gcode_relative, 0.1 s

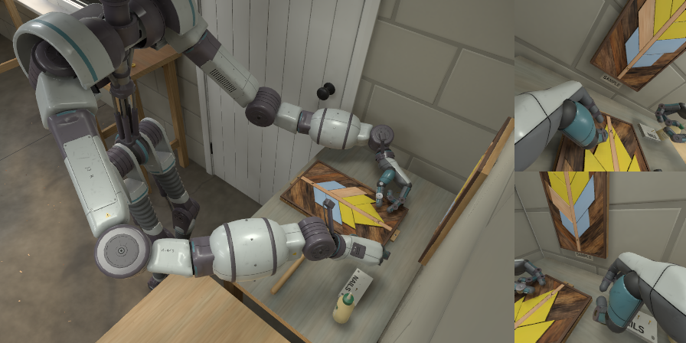R 834 -38 949, 6 56 -83, 100 3 9, 3, tips 24 41 133, 27 75 135, 9 55 92. L 843 193 910, -9 -90 -42, -99 4 12, 5, tips 21 -40 153, 24 -77 155, 9 -55 93. Base. Camera 804 -719 1897, -30 62 -73, 89 46 3

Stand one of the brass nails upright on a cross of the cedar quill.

T1 G91 G1 X2.6 Y-10.2 Z-4.1 A-3.9 B-0.9 C0.5 S3.5
T2 G91 G1 X0.0 Y0.0 Z0.0 A0.0 B0.0 C0.0 S3.9
